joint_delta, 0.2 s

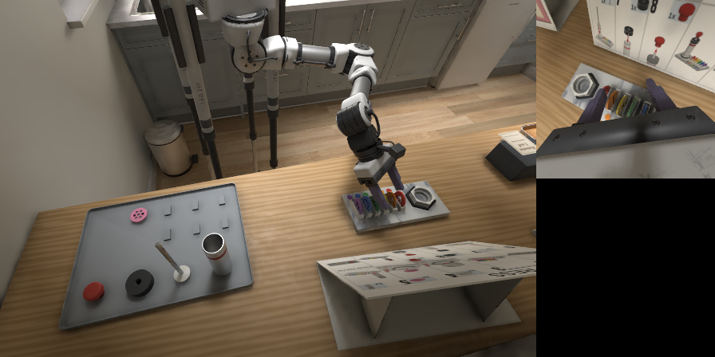R joints -74 81 88 122 138 79 -68, 786 148 989, 66 24 -71, 33 -94 -1, 70. Torso joints 686. Base. Camera 979 -298 1533, -56 27 -78, 45 89 -1

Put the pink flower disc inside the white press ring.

R508501498553476483535497
